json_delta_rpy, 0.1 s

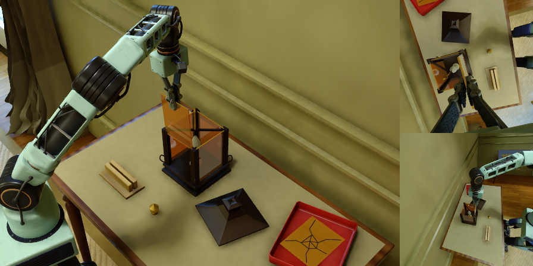R 518 120 342, 2 -6 -100, -97 -24 -1, 3. Base. Camera 0 -965 1285, 36 65 -66, 87 -50 -2

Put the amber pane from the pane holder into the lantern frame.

{"arm": {"position": {"x": 0.5, "y": -1.5, "z": -2.8}, "rotation": {"roll": 0.4, "pitch": 0.1, "yaw": 0.0}, "grip": 0.00}}
